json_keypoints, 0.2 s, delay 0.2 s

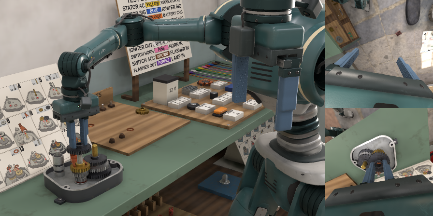R 531 -158 139, 0 0 -100, 93 37 0, 23. L 363 447 417, 0 0 -100, 0 100 0, 110. Base. Camera 696 994 635, -31 -89 -33, -95 33 0
{"right": {"points": [531.6, -157.9, 259.2, 511.6, -165.5, 139.2, 551.4, -149.9, 139.2]}, "left": {"points": [362.7, 446.7, 537.3, 362.7, 511.7, 417.3, 362.7, 381.7, 417.3]}, "base": [0.0, 0.0, 0.000]}

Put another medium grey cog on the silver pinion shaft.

{"right": {"points": [531.5, -157.9, 254.9, 522.1, -161.4, 134.9, 540.7, -154.1, 134.9]}, "left": {"points": [362.5, 446.7, 537.4, 362.5, 511.7, 417.4, 362.6, 381.7, 417.4]}}
